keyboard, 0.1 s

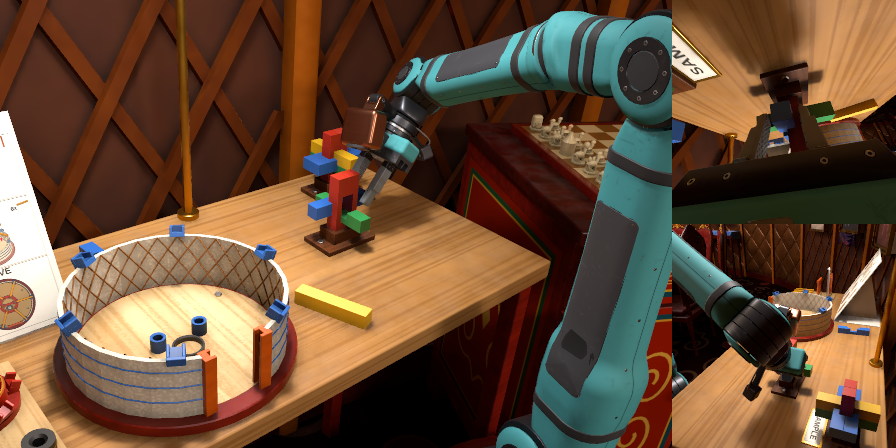R 76 535 1105, -46 78 -41, 66 -1 -75, 39. Camera 611, 3 48 88, 100 -7 0

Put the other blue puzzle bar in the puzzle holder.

> d6 r15 w4
